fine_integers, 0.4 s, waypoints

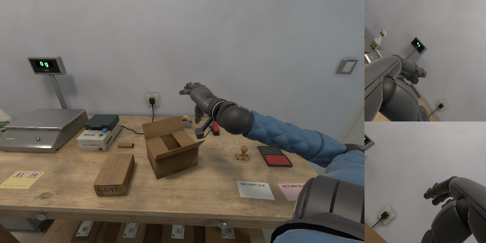R 479 -445 316, 69 -32 -65, 66 -8 75, 96, tips 17 -13 122, 29 106 123, 6 108 125, -18 107 121. L 469 54 485, 21 -96 -15, -98 -22 0, 96, tips 17 13 122, 29 -106 124, 6 -107 125, -18 -107 121. Camera 109 -62 559, 64 -59 -50, -68 -74 0
47856,-44539,31552,18130,14472,4831,9600,1664,-1281,12153,2906,10587,12316,560,10761,12504,-1799,10695,12073,46871,5390,48451,14918,-12027,12828,9600,1683,1261,12197,2906,-10594,12350,560,-10686,12460,-1799,-10704,12098

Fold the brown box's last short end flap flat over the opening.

47783,-44410,31588,18135,14470,4830,9525,1656,-1346,12157,2905,10624,12351,560,10734,12560,-1844,10710,12068,46848,5384,48461,14917,-12021,12829,9600,1683,1261,12197,2905,-10594,12350,560,-10686,12460,-1799,-10704,12098
